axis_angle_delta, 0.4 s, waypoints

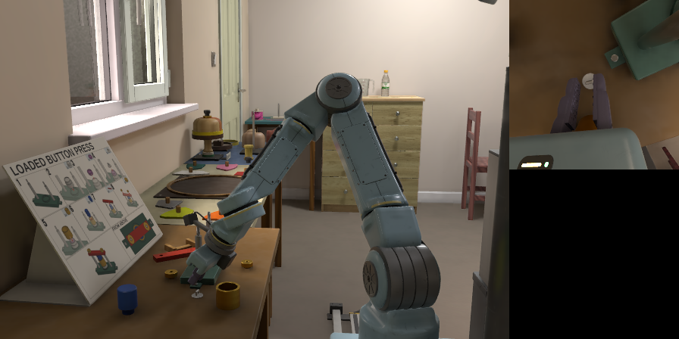R 469 -125 45, 51 -16 -84, -29 -96 1, 18. Camera 216 930 491, 12 -97 -19, -99 -12 -1

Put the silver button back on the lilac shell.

position: 0.1 0.4 -2.2; rotation: -0.01 -0.02 1.00 3.4
